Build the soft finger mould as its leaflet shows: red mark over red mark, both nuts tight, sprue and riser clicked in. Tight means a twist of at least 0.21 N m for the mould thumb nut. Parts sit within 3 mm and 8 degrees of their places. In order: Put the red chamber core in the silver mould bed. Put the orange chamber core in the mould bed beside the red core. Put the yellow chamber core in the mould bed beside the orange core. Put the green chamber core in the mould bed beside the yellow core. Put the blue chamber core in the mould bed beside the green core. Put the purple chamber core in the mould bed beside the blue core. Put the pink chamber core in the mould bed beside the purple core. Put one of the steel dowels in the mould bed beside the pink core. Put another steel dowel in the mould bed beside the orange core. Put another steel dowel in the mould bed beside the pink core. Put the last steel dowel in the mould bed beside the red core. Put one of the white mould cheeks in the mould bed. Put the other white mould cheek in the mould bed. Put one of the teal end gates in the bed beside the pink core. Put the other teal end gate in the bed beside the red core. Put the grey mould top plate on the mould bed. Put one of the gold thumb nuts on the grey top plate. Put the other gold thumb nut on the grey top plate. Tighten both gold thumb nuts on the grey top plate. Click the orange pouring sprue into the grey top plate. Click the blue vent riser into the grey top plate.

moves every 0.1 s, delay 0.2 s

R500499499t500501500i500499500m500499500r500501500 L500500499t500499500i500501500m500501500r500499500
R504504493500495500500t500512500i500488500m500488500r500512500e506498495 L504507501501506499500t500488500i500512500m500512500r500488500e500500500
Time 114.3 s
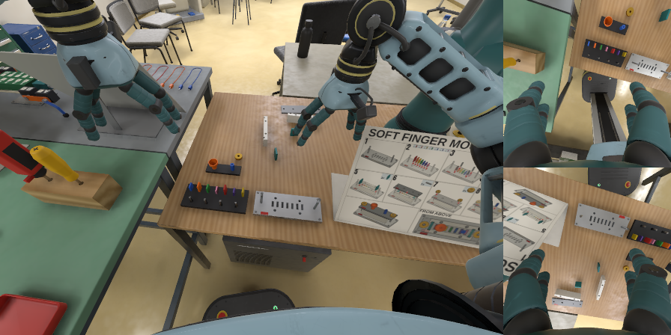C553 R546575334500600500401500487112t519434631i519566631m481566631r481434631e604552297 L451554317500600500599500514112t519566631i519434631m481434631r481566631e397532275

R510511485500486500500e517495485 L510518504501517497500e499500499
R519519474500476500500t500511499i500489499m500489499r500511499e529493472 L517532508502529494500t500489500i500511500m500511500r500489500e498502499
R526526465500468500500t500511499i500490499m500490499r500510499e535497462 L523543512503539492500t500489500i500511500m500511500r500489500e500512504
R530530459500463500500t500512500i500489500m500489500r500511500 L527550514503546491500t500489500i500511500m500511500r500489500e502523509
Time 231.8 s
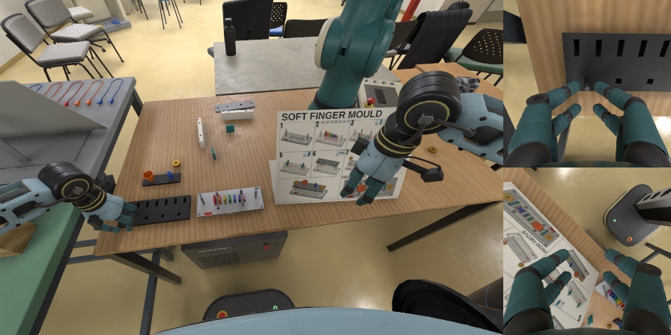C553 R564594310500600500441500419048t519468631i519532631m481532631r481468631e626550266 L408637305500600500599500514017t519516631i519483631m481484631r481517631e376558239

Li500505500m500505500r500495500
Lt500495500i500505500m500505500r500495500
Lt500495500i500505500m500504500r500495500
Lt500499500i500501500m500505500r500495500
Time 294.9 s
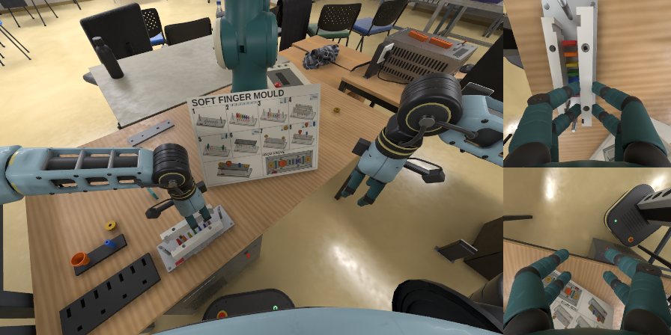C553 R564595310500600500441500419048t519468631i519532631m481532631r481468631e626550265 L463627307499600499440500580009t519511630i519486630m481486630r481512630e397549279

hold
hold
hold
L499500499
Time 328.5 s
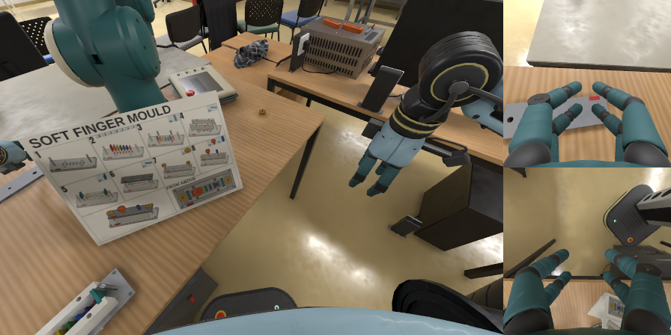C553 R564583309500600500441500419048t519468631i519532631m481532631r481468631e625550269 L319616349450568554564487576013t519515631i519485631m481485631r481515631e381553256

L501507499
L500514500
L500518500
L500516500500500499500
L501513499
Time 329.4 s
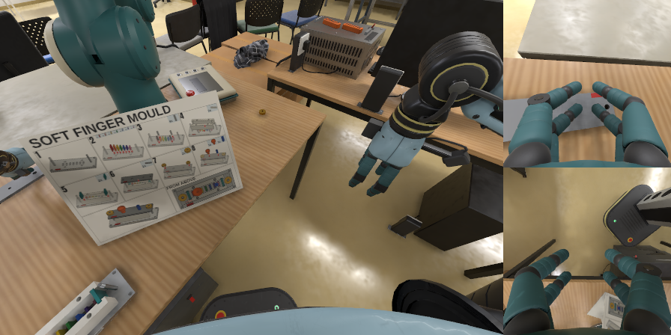C553 R564583309500600500441500419048t519468631i519532631m481532631r481468631e625550269 L319624350451569554564487576013t519515631i519485631m481485631r481515631e383557260

hold
L500500499m500499500
hold
hold
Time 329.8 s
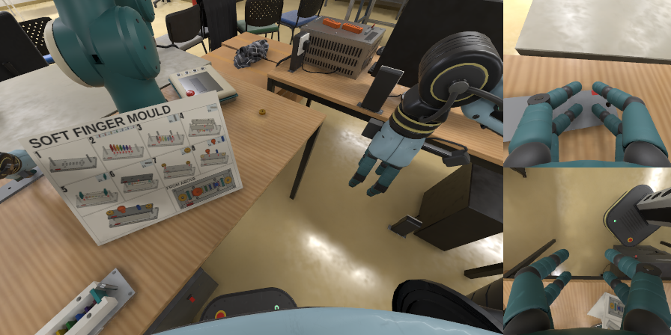C553 R564583309500600500441500419048t519468631i519532631m481532631r481468631e625550269 L319626350451569553564487576013t519515631i519485631m481486631r481515631e383558260

hold
L501500499
L501501499m500498501
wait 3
L503502497m500497501
L508502493r500501500
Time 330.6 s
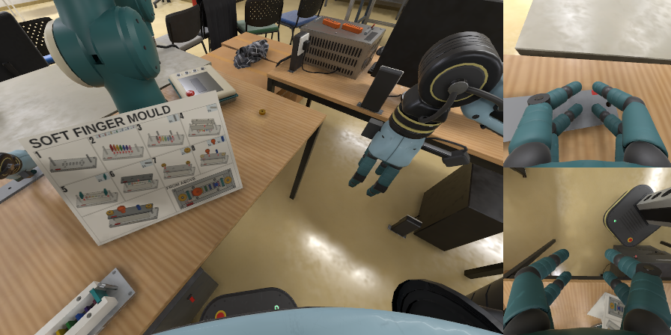C553 R564583309500600500441500419048t519468631i519532631m481532631r481468631e624550269 L318626350451569553564487576013t519515631i519485631m481486631r481515631e383558261

L513502489
R500499499 L516502488r500501501
L516501487
L516502487
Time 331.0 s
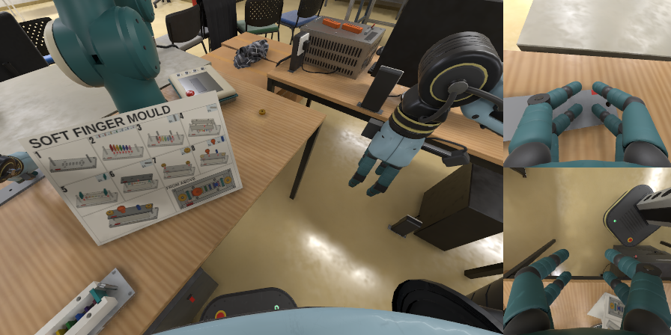C553 R564583309500600500441500419048t519468631i519532631m481532631r481468631e624550269 L321626348450568554564487576013t519515631i519485631m481486631r481515631e381556258

L516502487m500497501
L516502487r500502501
L515502487
L515502488
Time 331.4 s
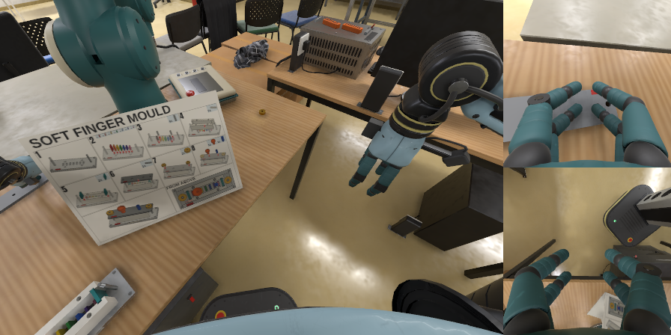C553 R564583309500600500441500419048t519468631i519532631m481532631r481468631e624550269 L327626344450568554564487576013t519515631i519485631m481485631r481514631e378554251

L515502488m500497501
L516502488
L515502487
L515502487r500503500
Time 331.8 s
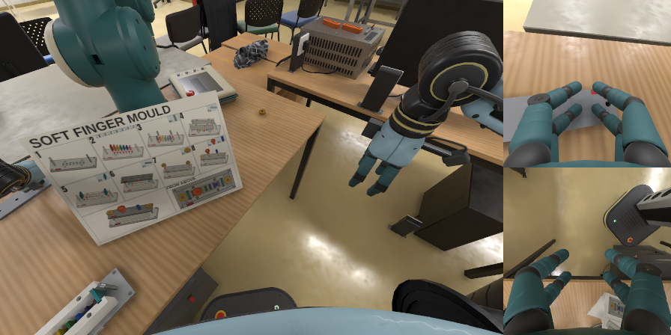C553 R564583309500600500441500419048t519468631i519532631m481532631r481468631e624550269 L332626340450568554564486576013t519515631i519485631m481485631r481514631e377553245

L515502487
L516502487
L516502487500500500500
L515502487r500499500
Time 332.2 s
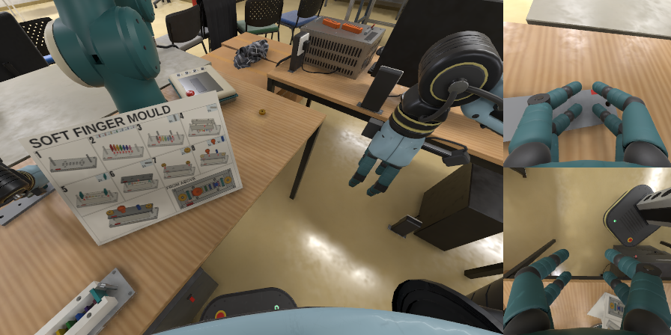C553 R564583309500600500441500419048t519468631i519532631m481532631r481468631e624550269 L338626335450568554564487576013t519515631i519485631m481485631r481516631e375553239

L515502487
L515502488r500498500
L515502488m500497501
L515502487
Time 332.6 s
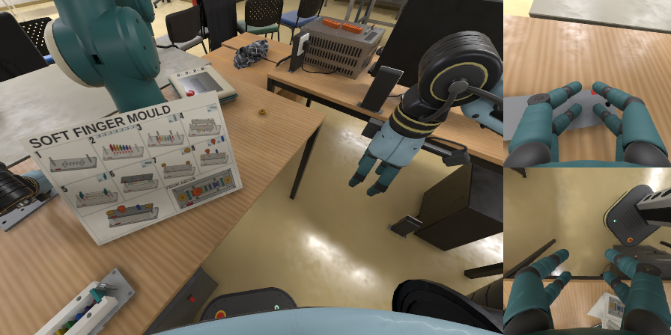C553 R564583309500600500441500419048t519468631i519532631m481532631r481468631e624550269 L343626331450568554564487576013t519515631i519485631m481485631r481516631e375553234

L515502487
L516502487r500498500
L513502490
hold
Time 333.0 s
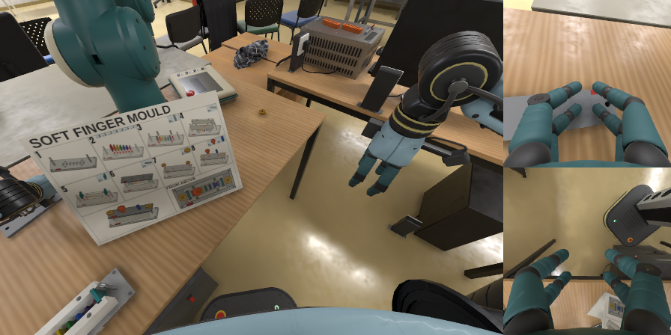C553 R564583309500600500441500419048t519468631i519532631m481532631r481468631e624550269 L349626327450568554564487576013t519515631i519485631m481484631r481516631e375553230

hold
hold
L500493498
L499484497498502500500t500507500i500494500m500492500r500506499
L497480495491513500500t500518500i500482500m500479499r500519499
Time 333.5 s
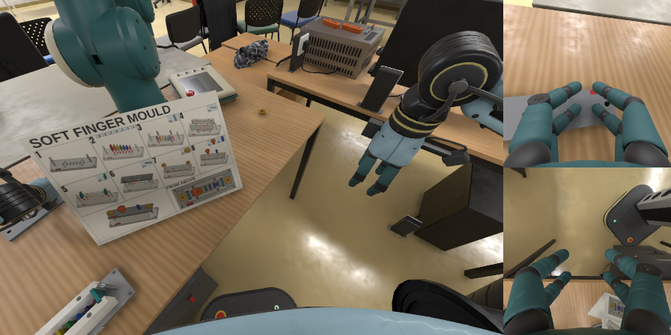C553 R564583309500600500441500419048t519468631i519532631m481532631r481468631e624550269 L351626325450568554564487576013t519515631i519485631m481484631r481515631e375553228

L496483492483526500500t500527500i500473500m500474499r500528500
L494488490477536500500m500481499
L493490490475540499500
L493490491474541499500m500496500
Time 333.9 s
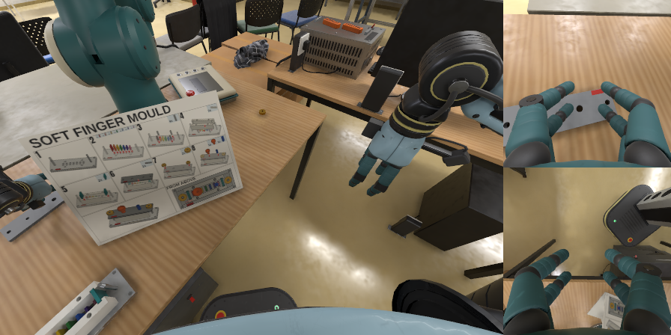C553 R564582309500600500441500419048t519468631i519532631m481532631r481468631e625550269 L351621323458574552574494568044t519531631i519471631m481467631r481529631e375553223

L494490491474541499500
L495491491474542499500
L496491490474542499500
L496491490473541499500
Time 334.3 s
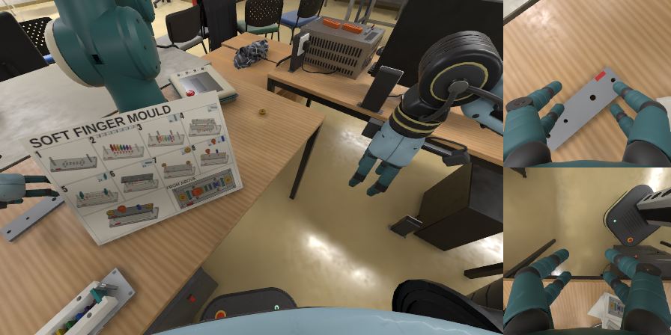C553 R564583309500600500441500419048t519468631i519532631m481532631r481468631e625550269 L349618320482589541597509524069t519543631i519458631m481457631r481543631e375552224

L495492491474539499500
L496497493477533499500
Re500501501 L498502494482526500500e506496534
L499503496489515501500
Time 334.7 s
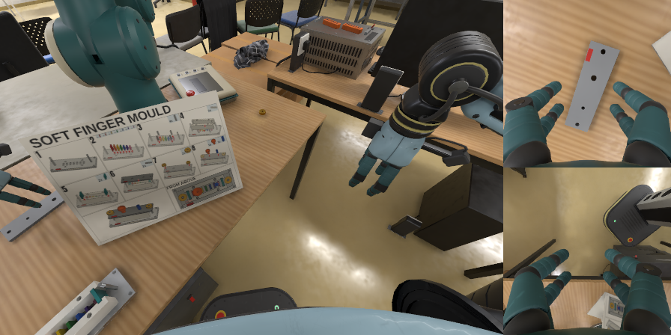C553 R564583309500600500441500419048t519468631i519532631m481532631r481468631e625550269 L347616316498599516595507470069t519543631i519457631m481457631r481543631e375550236

hold
hold
L501499499500500500500
hold
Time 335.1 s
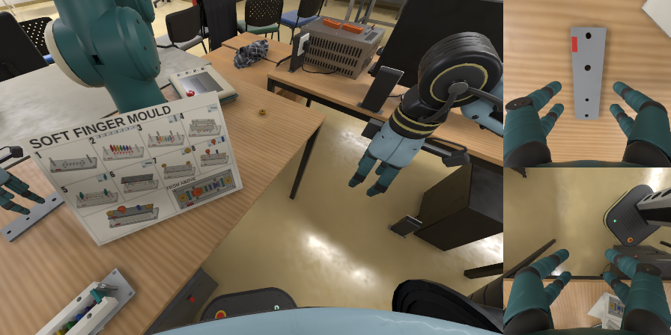C553 R564583309500600500441500419048t519468631i519532631m481532631r481468631e625550269 L346617314500600500586500448069t519543631i519457631m481457631r481543631e377550245

hold
L500507499
L500515499
L501523499
L501526499500501500500
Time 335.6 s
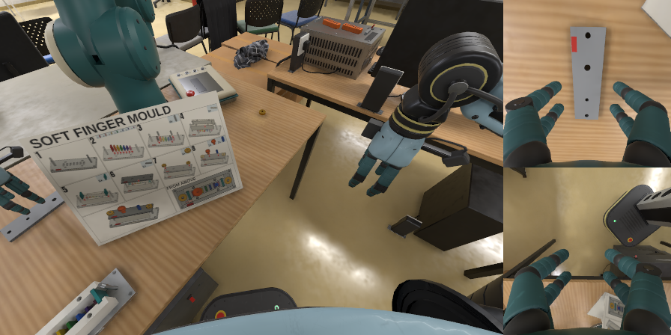C553 R564583309500600500441500419048t519468631i519532631m481532631r481468631e625550269 L346617314500600500586500448069t519543631i519457631m481457631r481543631e377550245

L501526499
L501522499
L501513499
hold
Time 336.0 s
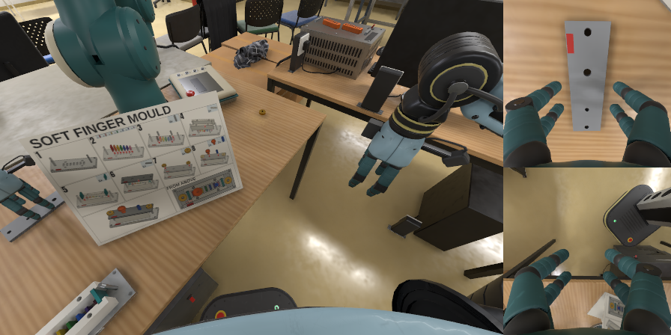C553 R564583309500600500441500419048t519468631i519532631m481532631r481468631e625550269 L346626314500600499585499448069t519543631i519457631m481457631r481543631e377552247

L500500499
hold
hold
hold
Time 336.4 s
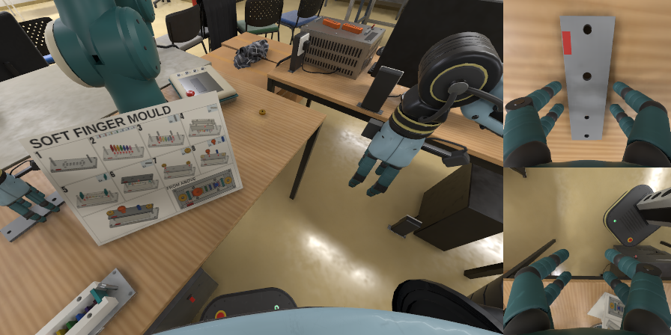C553 R564583309500600500441500419048t519468631i519532631m481532631r481468631e625550269 L346630314500600499585500448069t519543631i519457631m481457631r481543631e378553248

L501500500
L501501500
L501502499
L501503499
L500503499
L501499499
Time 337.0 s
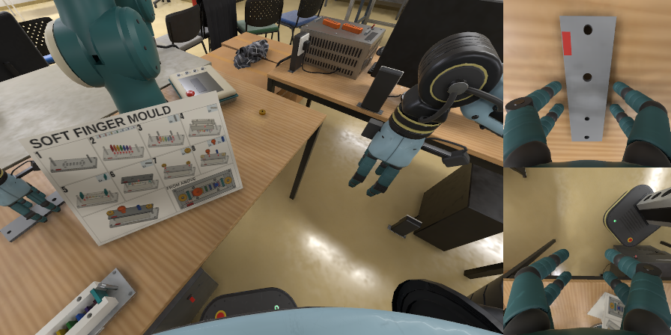C553 R564583309500600500441500419048t519468631i519532631m481532631r481468631e625550269 L346631314500600500585500448069t519543631i519457631m481457631r481543631e378553248

hold
hold
L500499499
hold
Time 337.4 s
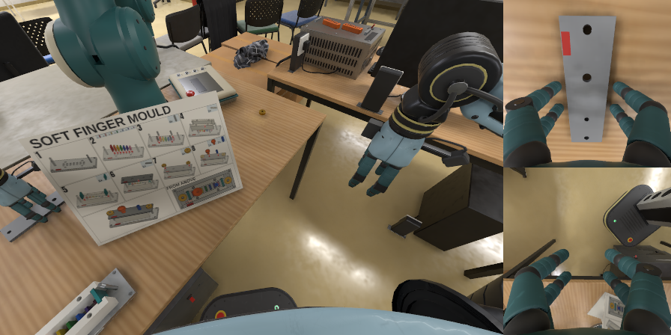C553 R564583309500600500441500419048t519468631i519532631m481532631r481468631e625550269 L346631314500600500585500448069t519543631i519457631m481457631r481543631e378554248

hold
Lt500498500i500502500m500501500r500499500
Lt500494500i500505500m500510500r500495500
hold
Lt500495500i500505500m500505500r500495500
Lt500495500i500505500m500504500r500495500
Li500505500m500503500r500495500
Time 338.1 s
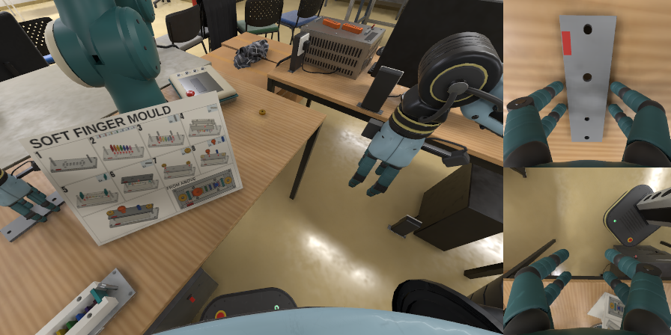C553 R564583309500600500441500419048t519468631i519532631m481532631r481468631e625550269 L346631314500600500585500448062t519538631i519461631m481462631r481540631e378554248

Lt500499500i500502500m500502500r500498500
Lt500496499i500507499m500508499r500494499
Lt500495499i500508499m500510499r500492499
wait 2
L503491500500492500500
L507482500500483500500m500508499
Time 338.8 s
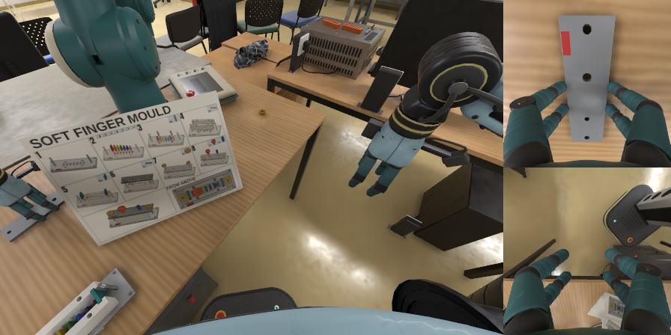C553 R564583309500600500441500419048t519468631i519532631m481532631r481468631e625550269 L346631314500600500585500448054t519535630i519465631m481465631r481535631e378554248

L512475501500468500500
L517473501500457500500
L519473502500450500500
L520474502500448500500
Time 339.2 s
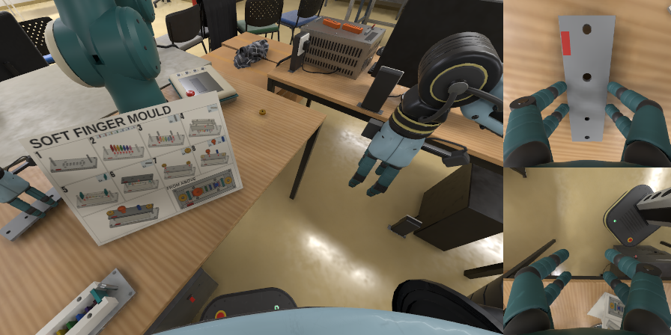C553 R564583309500600500441500419048t519468631i519532631m481532631r481468631e625550269 L348626314500600500594500465054t519535630i519465631m481465631r481535631e377552246

L519474502500447500500
L519474502500446500500
L520474502500446500500
L520474502500447499500
